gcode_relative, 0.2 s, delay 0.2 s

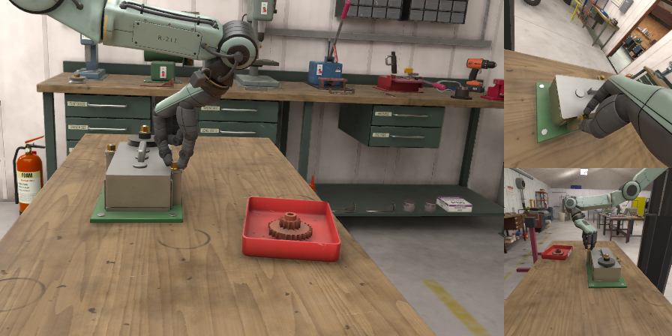R 315 -473 104, 0 0 -100, 40 92 0, 3, tips 19 40 149, 21 72 150, 8 52 89, -14 48 79. Base. Camera -639 -775 364, 95 15 -26, 17 -98 6

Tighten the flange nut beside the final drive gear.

G91 G1 X-0.2 Y0.5 Z0.1 A0.1 B0.3 C-17.4 S0.0
M100 (thumb) 0.9 7.4 -3.0
M100 (index) 1.7 -7.9 -2.9
M100 (middle) 0.1 -0.1 -3.9
M100 (ring) 0.0 0.0 -3.1
